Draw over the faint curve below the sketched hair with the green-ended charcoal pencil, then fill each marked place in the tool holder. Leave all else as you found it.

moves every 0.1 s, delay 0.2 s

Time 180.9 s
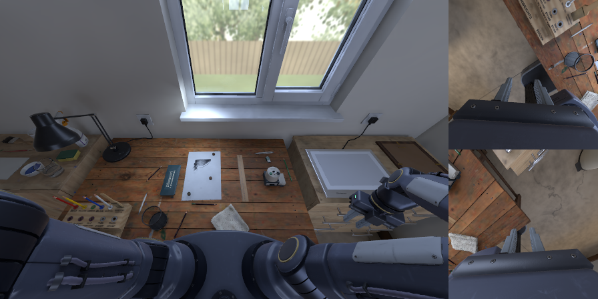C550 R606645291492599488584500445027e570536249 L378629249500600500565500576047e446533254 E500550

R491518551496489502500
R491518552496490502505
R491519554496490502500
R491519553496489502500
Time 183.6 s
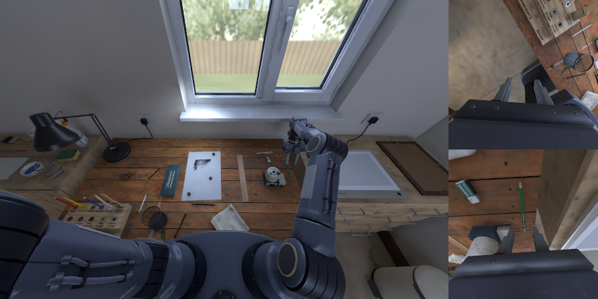C550 R592682376501591458600500503038e579596330 L378629249500600500565500576047e446533253 E500550

R500513492500500500491
R501527486500500500484
R502530485
R501524487500500500483
R500518490
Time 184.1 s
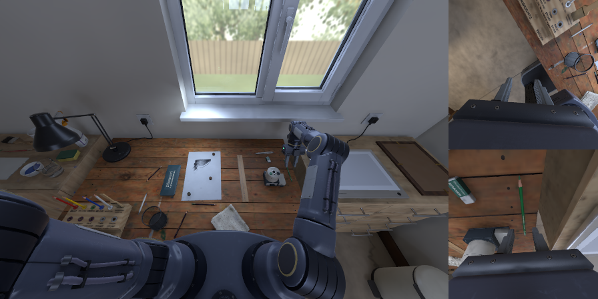C550 R592687373501590457600500503037e580597330 L378630249500600500565500576047e446533253 E500550

R500511495
R501505498
hold
hold
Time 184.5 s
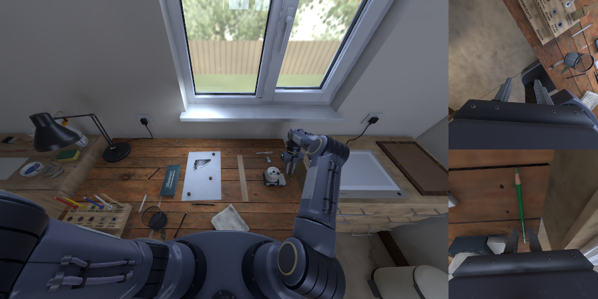C550 R593696369501590457600500503020e581599330 L378629249500600500565500576047e446533253 E500550

R500499499500501500480
hold
hold
hold
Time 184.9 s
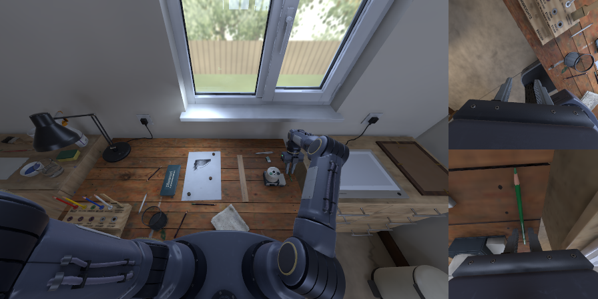C550 R593696369501590457600500502019e581599330 L378629249500600500565500576047e446533253 E500550

hold
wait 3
R500486499
R500472499
R499459499e503474490
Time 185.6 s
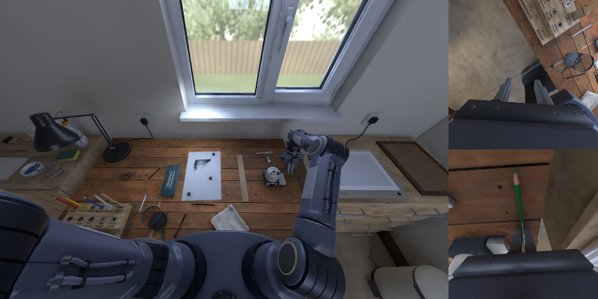C550 R593696369501590457600500502006e581599330 L378629249500600500565500576047e446533253 E500550

R499450498
R500443499
R500444499
R500464499
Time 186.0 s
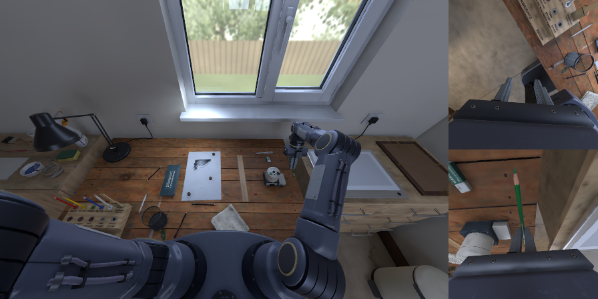C550 R592683369501591458600500502006e582588326 L378629249500600500565500576047e446533253 E500550

R500487499
hold
hold
hold
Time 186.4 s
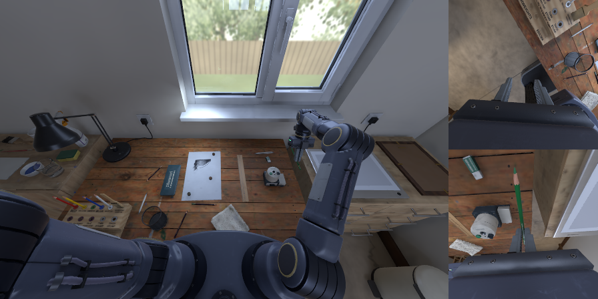C550 R593665369501590457600500502006e581580323 L378630249500600500565500576047e446533254 E500550

hold
B499502500
B496507500
B491516500
R498498498 B486525500
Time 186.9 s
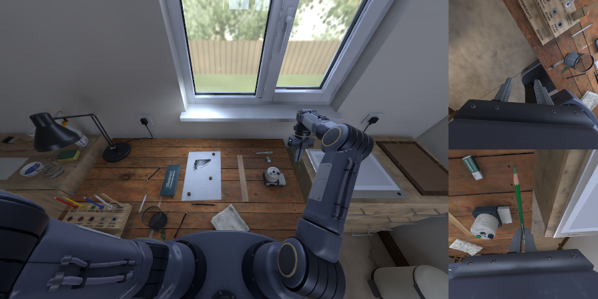C550 R593665369501590457600500502006e581581323 L378629249500600500565500576047e446533253 E500550

B482532499
B478539499
B474544499
B471551499
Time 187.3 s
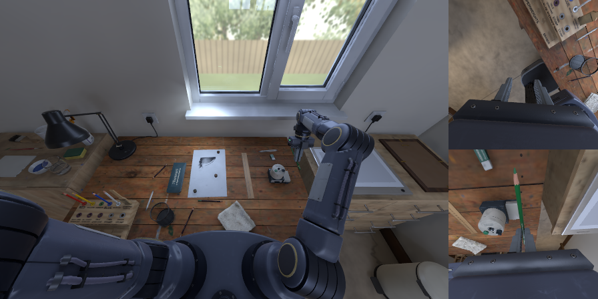C550 R592665369501590457600500502006e580580322 L378629249500600500565500576047e445533253 E500550

B470554499
B468558500
B466558500
B466559499
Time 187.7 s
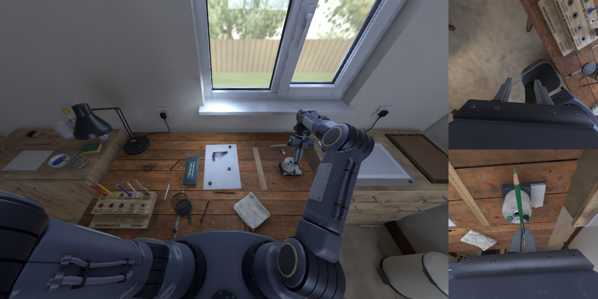C550 R592665369501590457600500502006e581580323 L378629249500600500565500576047e445533253 E500550

B466560499
B468558499
B469554499
B471551499
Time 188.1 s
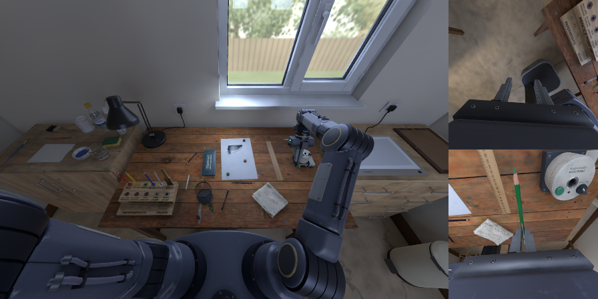C550 R593665369501590457600500502006e577580321 L378629249500600500565500576047e442533252 E500550

B475544500
B477540500
B482532499
B486525499
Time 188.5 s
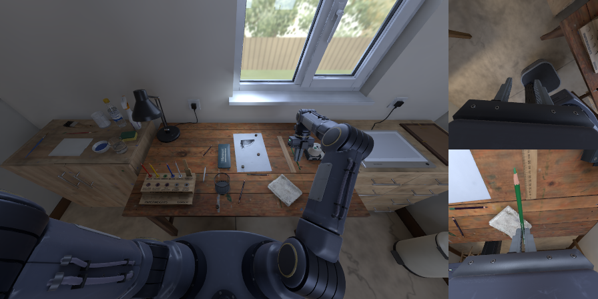C550 R593665369501590457600500502006e581581323 L378630249500600500565500576047e446533254 E500550

B490517500
B495509500
hold
hold
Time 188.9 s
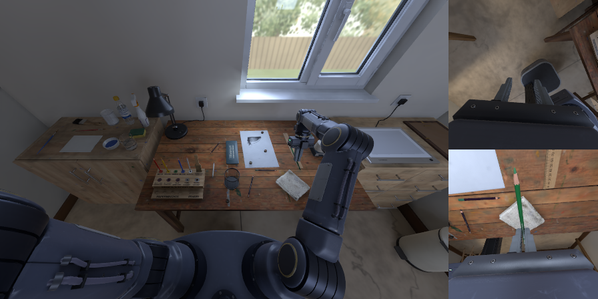C550 R593665369501590457600500502006e582581323 L378630249500600500565500576047e446533254 E500550

hold
hold
R499495496
R498479485502500500500
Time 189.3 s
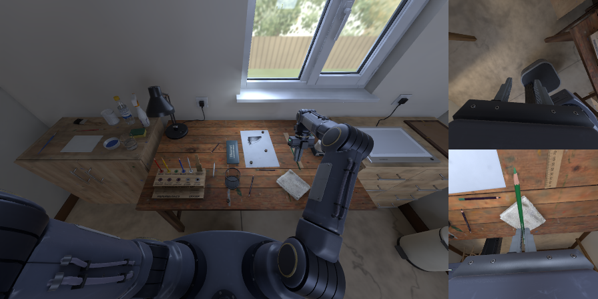C550 R593665369501590457600500502006e581581323 L378629249500600500565500576047e446533253 E500550

R497461473504500500500
R496451466505500500500
R495450464504501500500
R495451465504501501500
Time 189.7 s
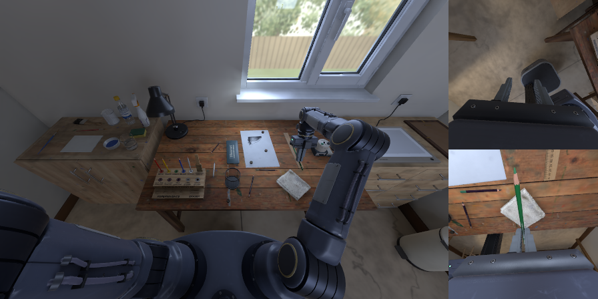C550 R592657363501592460600500502006e582570316 L378629249500600500565500576047e446533253 E500550

R495453466504500501500
R495452466504500500500
R493453466504500500500
R483462471505500500500
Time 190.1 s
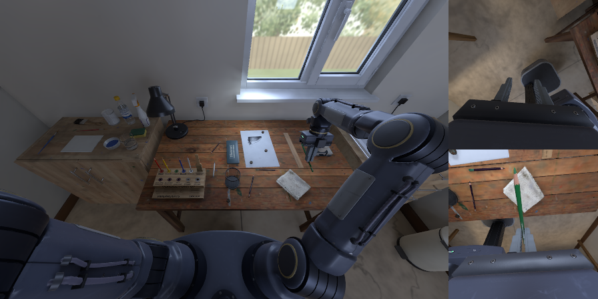C550 R590636349501594467600500501006e581552296 L378630249500600500565500576047e446533254 E500550

R471473478507500501500
R457486487510501501500
R447495493512501500500
R443499495512500500500
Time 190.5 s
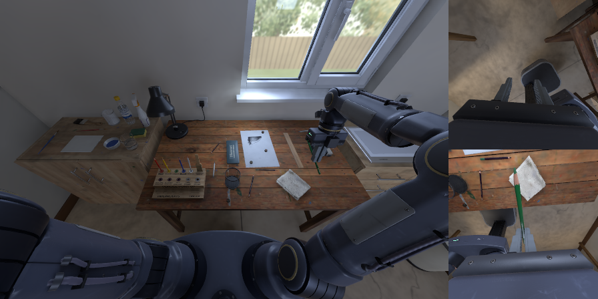C550 R582620337501597475600500501006e578542276 L378630249500600500565500576047e446533254 E500550

R441500496512500501500
R441501496512500501500
R440500496513500501500
R441500496513500501500
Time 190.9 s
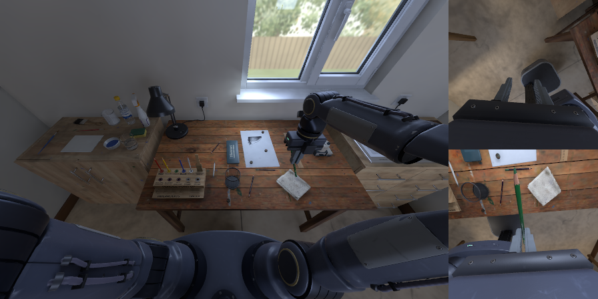C550 R562619335501600491600499501006e575538265 L378630249500600500565500576047e446533254 E500550

R442500496512500501500
R441500496512500501500
R442499497512500501500
R441499496513500501500
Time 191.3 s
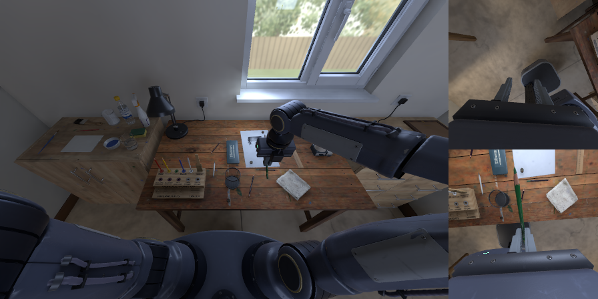C550 R533619333501599512600499501006e574538264 L378630249500600500565500576047e446533254 E500550

R440500496513500501500
R442502498512500500500
R444506501511501501500
R448515507510501501500
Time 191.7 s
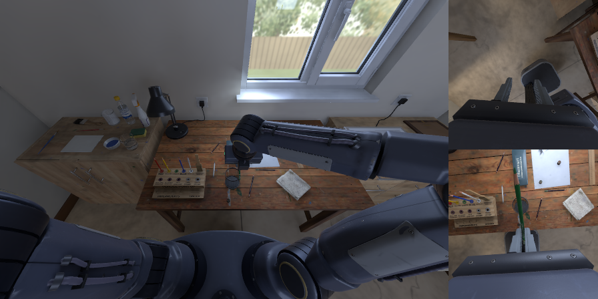C550 R507619331500595530600500501006e568537272 L378630249500600500565500576047e446533254 E500550

R452523513509500501500e456508536
R454529517508500501500
R455531520508500501500
R457532520508500500500
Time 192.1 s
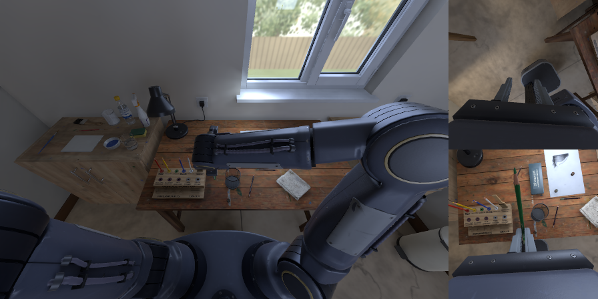C550 R484625334500590544600499500006e551539287 L378630249500600500565500576047e446533254 E500550

R456533520507500500500
R457532521507500500500
R457532521508500501500
R457532521508500501500
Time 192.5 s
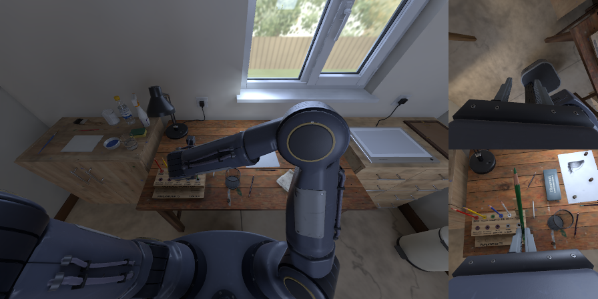C550 R464639343501585553600499500006e528547298 L378630249500600500565500576047e446533254 E500550

R457532521508500500500e453536510
R458531521507500500500
R460531522507500501500
R469526522508500501500
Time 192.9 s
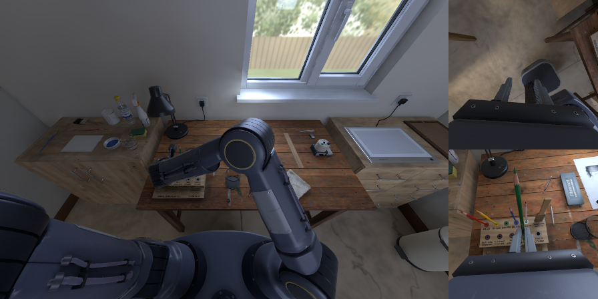C550 R444654351500578562600499500006e505560303 L378630249500600500565500576047e447533254 E500550

R479522523509500501500
R490516522508500500500
R498511520507500500500
R502506515505500500500
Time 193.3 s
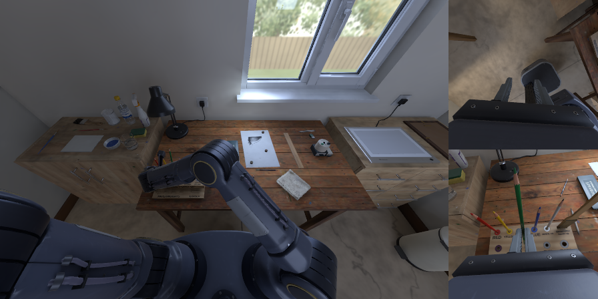C550 R429666360500571571600500500006e490577304 L378630249500600500565500576047e447533254 E500550

R502503509503500500500
R502501504
R502500501
hold
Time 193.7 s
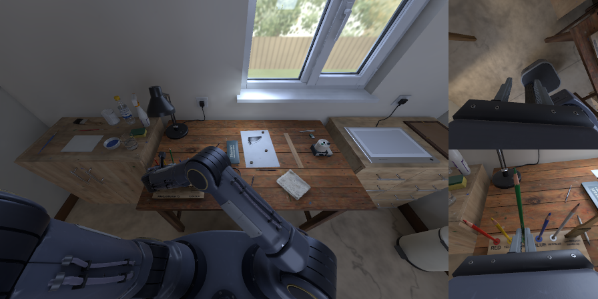C550 R428670367500565576600500500006e486582304 L378630249500600500565500576047e447533254 E500550

hold
hold
hold
R502499500
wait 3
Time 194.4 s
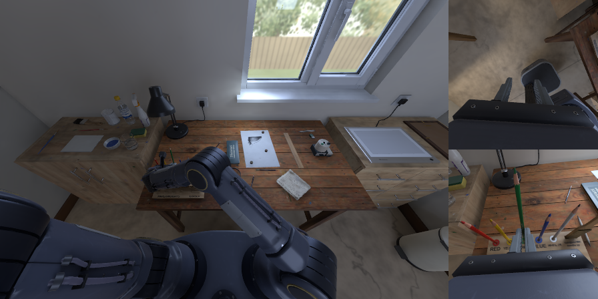C550 R429670367500565576600500500006e487582304 L378630249500600500565500576047e447533254 E500550

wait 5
R500503503
R499507507
R500506506
R500502502
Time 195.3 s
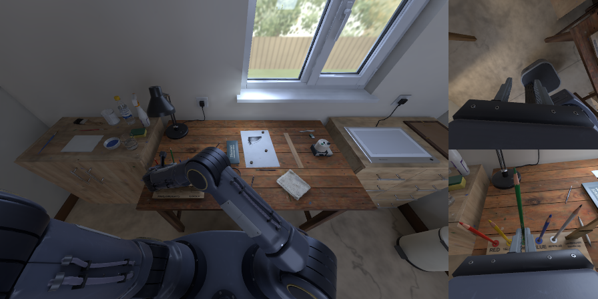C550 R429671369500565576600499500006e486583304 L378630249500600500565500576047e447533254 E500550

R500501500
R501501500
R501501500
R501501499501500500500
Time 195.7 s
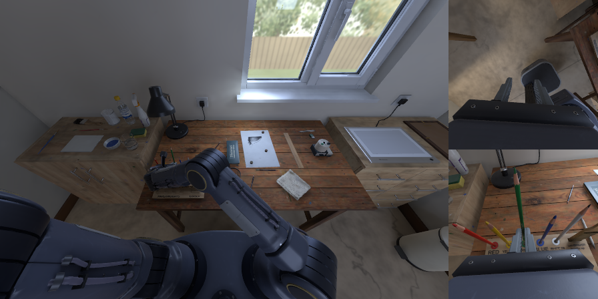C550 R428673370500565576600500500006e486585305 L378630249500600500565500576047e447533254 E500550

R501501497504500500500
R501501495507500500500
R501500496506500501500
hold
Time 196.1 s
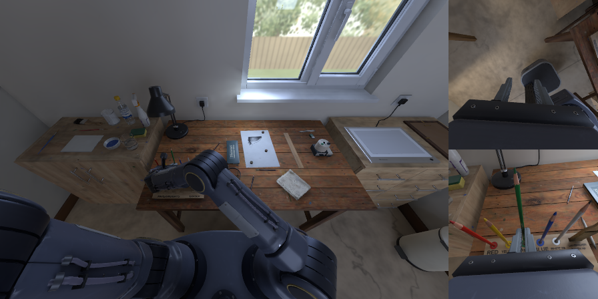C550 R428674370500562578600499500006e485586304 L378630249500600500565500576047e447533254 E500550

R501499500500500500500
hold
hold
R501502495507500500500
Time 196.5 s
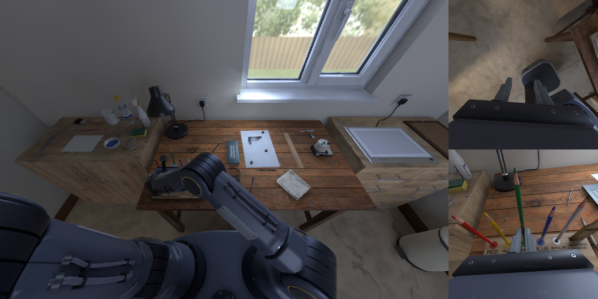C550 R428674369500559581600500500006e483586302 L378630249500600500565500576047e447533254 E500550

R501505492513500500500
R500508492513500500500
R501509495509500500500
R501510497505500500500
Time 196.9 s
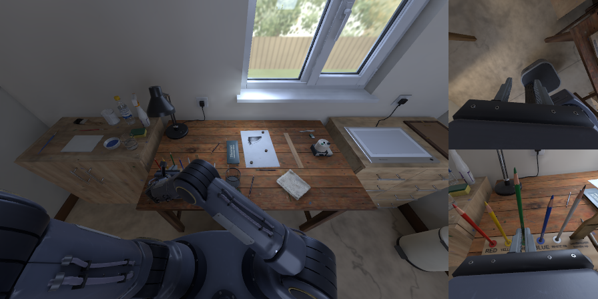C550 R428676367500549587600500500006e479589298 L378630249500600500565500576047e447533254 E500550

R501510499503500500500
R501509499
R501507499501500501516
hold
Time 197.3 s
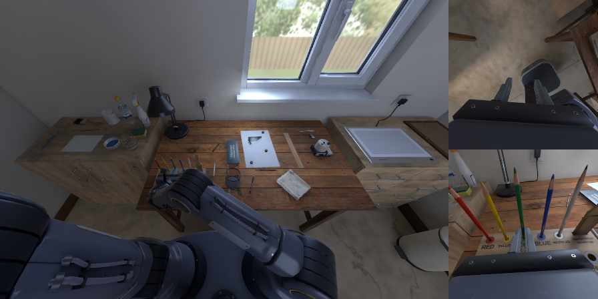C550 R428680367500543590600499500006e475594295 L378630249500600500565500576047e447533254 E500550

hold
hold
hold
hold
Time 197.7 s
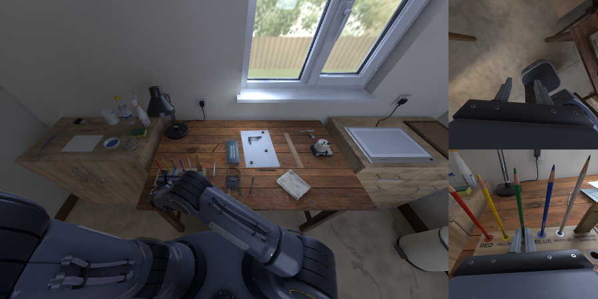C550 R429682366500542591600500500008e475596295 L378630249500600500565500576047e447533254 E500550

hold
hold
hold
R503492485499500500500e502488496
R507485470497499500503e505474492
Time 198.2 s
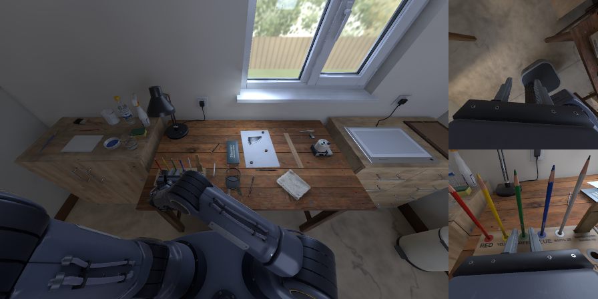C550 R429682366500542591600500500022e475596295 L378630249500600500565500576047e447533254 E500550

R518485467492496499500
R532491472486493499505
R546495476480491498500
R554499478476490497507
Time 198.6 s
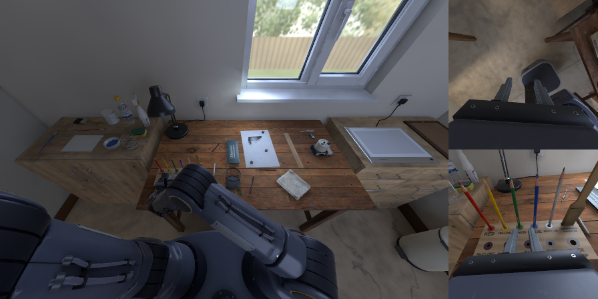C550 R434677355496550587600500504022e477586293 L378630249500600500565500576047e447533254 E500550

R557500478475489496500
R558500477474489495503
R559499476474489494500
R558498476475489493500
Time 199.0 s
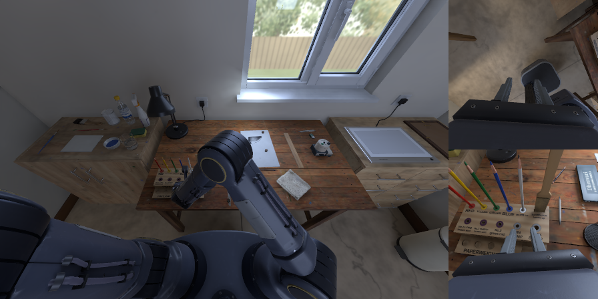C550 R456676346487576563598499520033e497565300 L378629249500600500565500576047e447533254 E500550

R558498477476489492500e571487524
R555498478478489492505e573498527
R556498479478489491500
R554499479479490490500
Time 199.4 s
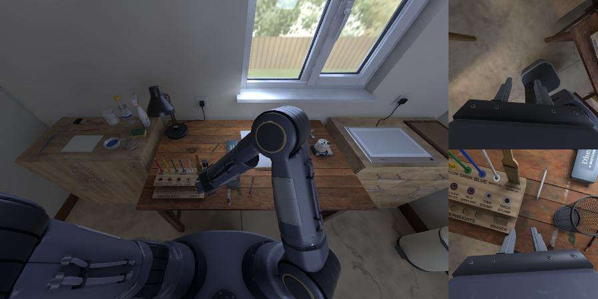C550 R480675336489595531593499536037e524555308 L378630249500600500565500576047e447533254 E500550

R542505482483492492500
R526512488489495495500
R513512494495497497500
R507507497497499498500
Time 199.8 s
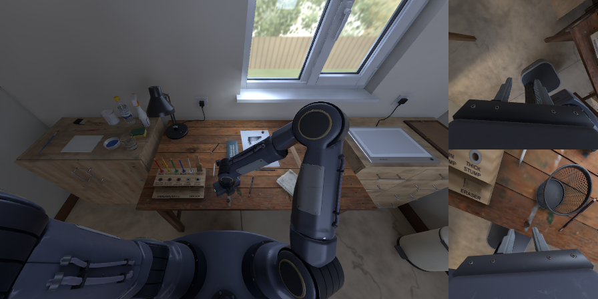C550 R499676328498600504588500548037e548557315 L378630249500600500565500576047e446533254 E500550

R504503499
hold
R501500499
hold
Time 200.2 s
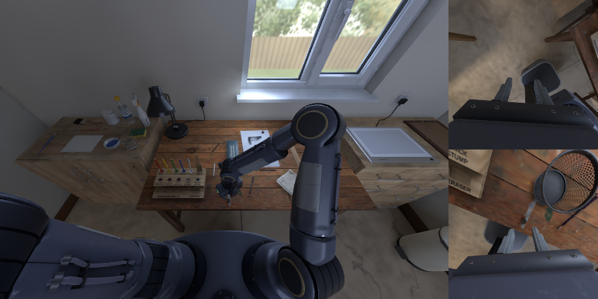C550 R502680327500600500587500550037e550560318 L378630249500600500565500576047e446533254 E500550

hold
R501514500
R501528500500499500497
R500531500
R500527500
R500522500e490515511
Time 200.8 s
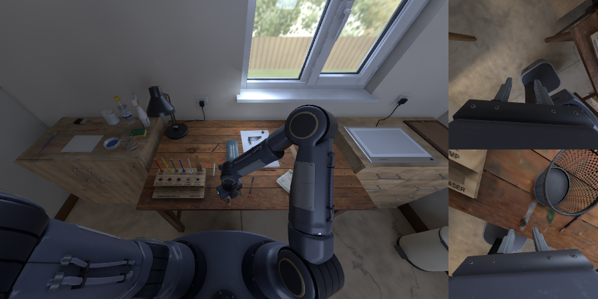C550 R502686327500600500587500550037e547563321 L378630249500600500565500576047e446533254 E500550

R501515500
R501507499
hold
hold
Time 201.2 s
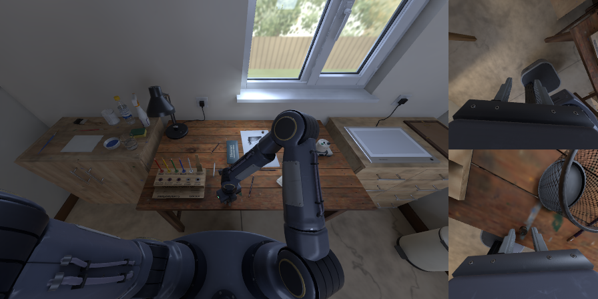C550 R502695327500600500586500550034e542570325 L378630249500600500565500576047e446533254 E500550

R501499500500500500466
hold
hold
R500500499
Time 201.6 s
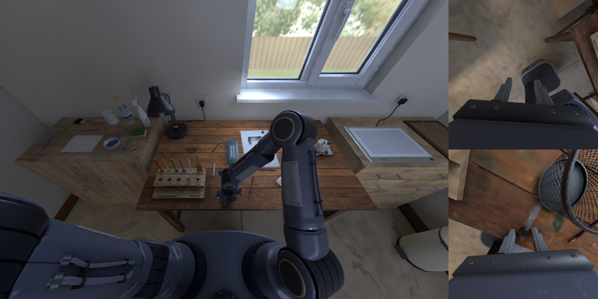C550 R502696327500600500586500550034e541570325 L378630249500600500565500576047e446533254 E500550

hold
hold
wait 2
R499488499
R495476499500501500500
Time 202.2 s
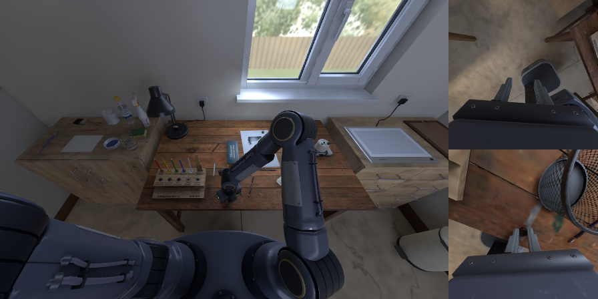C550 R502696328500600500586500550017e541570326 L378630249500600500565500576047e446533254 E500550

R484469501500504500500
R471467503500506500500
R460468504500508500500
R452469505500510501500
